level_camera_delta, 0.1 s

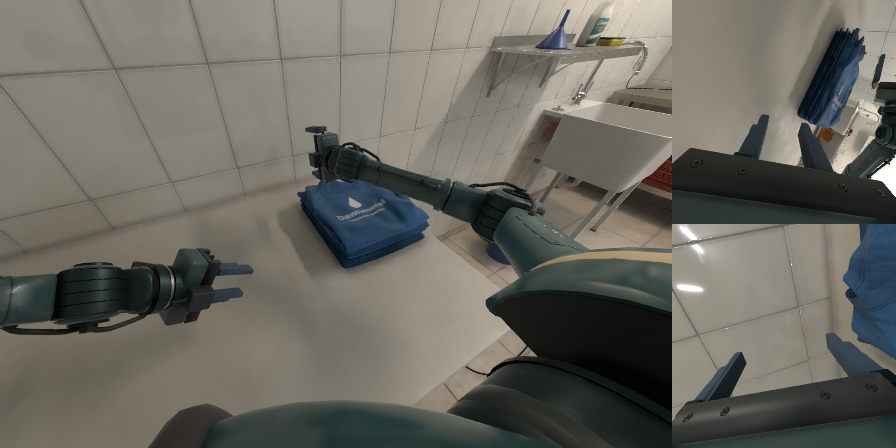R -64 282 655, -46 23 86, 10 97 -20, 110. L -185 382 284, 52 64 57, 43 -77 47, 41. Base. Head -28 40. Camera 1296, 0 64 77, 100 0 0

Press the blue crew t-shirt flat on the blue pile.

R497499512499500499500 L500500500500500500500 B500500500
